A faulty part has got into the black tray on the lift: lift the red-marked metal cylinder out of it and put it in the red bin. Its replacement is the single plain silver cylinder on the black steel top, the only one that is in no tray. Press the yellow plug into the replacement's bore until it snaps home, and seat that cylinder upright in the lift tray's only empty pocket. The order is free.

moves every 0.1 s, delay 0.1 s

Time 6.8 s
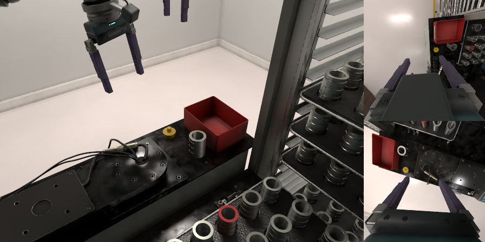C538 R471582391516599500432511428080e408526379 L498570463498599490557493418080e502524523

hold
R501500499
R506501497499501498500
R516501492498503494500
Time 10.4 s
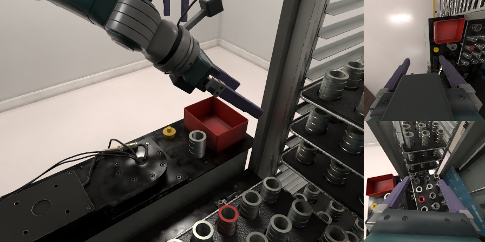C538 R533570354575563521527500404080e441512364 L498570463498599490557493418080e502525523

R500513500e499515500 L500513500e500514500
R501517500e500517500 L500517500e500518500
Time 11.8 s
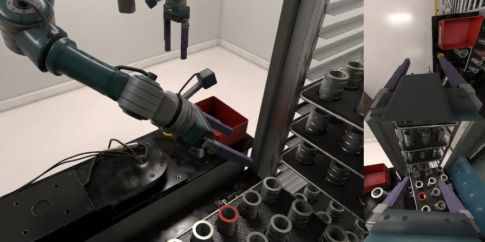C538 R533600354575563521527500404080e441542364 L498601463498599490557493418080e502555523

R500520500e500520500 L500520500e500521500
R500521500e500521500 L500521500e500521500
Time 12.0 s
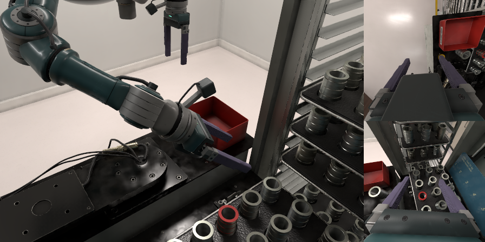C538 R533605354575563521527500404080e441546364 L498606463498599490557493418080e502559523

R500521500e500521500 L500521500e500521500
R499521500e500521500 L500521500e501521500
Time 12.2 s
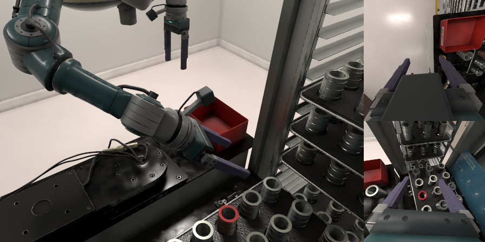C538 R533609354575563521527500404080e441551364 L498610463498599490557493418080e502563523

R500521500e500521500 L500521500e500521500
R500521500e500521500 L500521500e500521500
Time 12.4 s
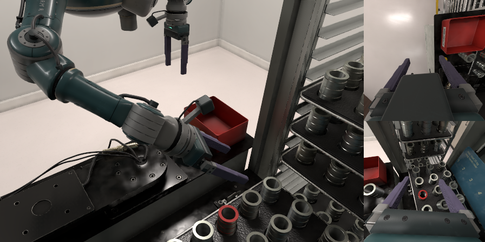C538 R532613354575563521527500404080e441555364 L498614463498599490557493418080e502568523

R500521500e500521500 L500521500e500521500
R500520499e500520500 L501520500e501520500
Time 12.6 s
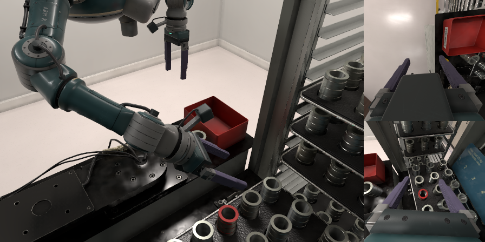C538 R532617354575563521527500404080e441559364 L498619463498599490557493418080e502572523

R500521500e500521500 L500521500e500521500
R500521500e500521500 L500521500e500521500
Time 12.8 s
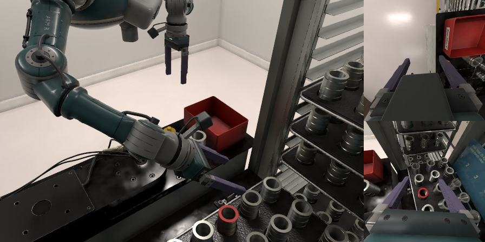C538 R533623354575563521527500404080e441564364 L498624463498599490557493418080e502576523

R500522500e500521500 L500521500e500521500
R500521500e500521500 L500520500e500521500
